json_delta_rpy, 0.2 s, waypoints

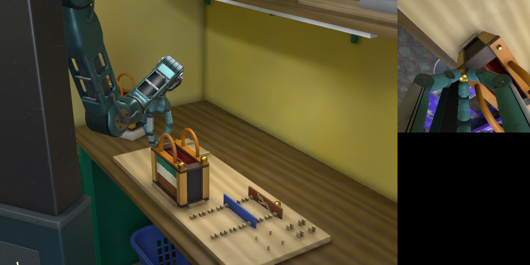R 450 1 170, -1 -1 -100, -33 -94 1, 13, tips 0 -15 152, 12 7 152, -14 8 153. Base. Camera -843 -684 813, 85 36 -39, 38 -92 -1

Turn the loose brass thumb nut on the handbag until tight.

{"arm": {"position": {"x": -0.9, "y": -0.1, "z": -5.0}, "rotation": {"roll": 0.2, "pitch": -0.5, "yaw": -30.0}, "thumb": {"thumb_x": 0.0, "thumb_y": -0.2, "thumb_z": -0.1}, "index": {"index_x": 0.0, "index_y": -0.4, "index_z": 0.3}, "middle": {"middle_x": 1.2, "middle_y": -0.7, "middle_z": -1.0}}}
